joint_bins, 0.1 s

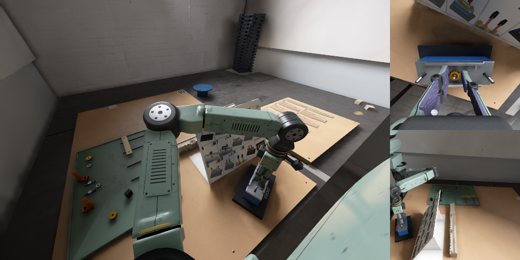R joints 16 106 86 112 74 88 30, 354 -433 102, 1 0 -100, 37 -93 0, 27. Torso joints 607. Base. Camera 230 -45 577, 67 -41 -62, -52 -86 0

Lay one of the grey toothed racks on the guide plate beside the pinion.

127 130 124 127 125 131 129 58 128 128 128 128
